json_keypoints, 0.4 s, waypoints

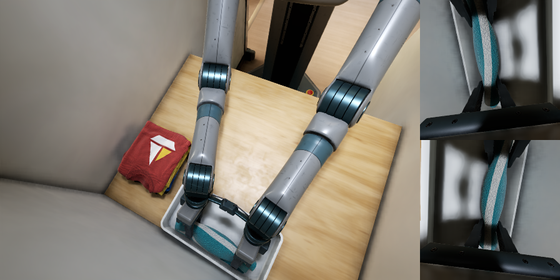R 873 -159 30, 54 -5 -84, 82 -17 54, 36. L 907 7 33, 53 -13 -84, -82 17 -55, 36. Camera 789 -23 812, -27 -21 -94, -31 94 -12
{"right": {"points": [808.0, -152.7, 131.4, 849.7, -153.8, 15.4, 895.8, -163.5, 45.6]}, "left": {"points": [842.7, 22.3, 133.7, 884.0, 11.4, 18.2, 929.6, 2.0, 48.8]}}

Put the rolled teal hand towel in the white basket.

{"right": {"points": [802.0, -153.0, 135.6, 831.9, -151.7, 12.1, 900.9, -165.4, 56.8]}, "left": {"points": [834.9, 23.3, 138.5, 865.1, 14.6, 16.0, 930.7, 1.5, 58.9]}}
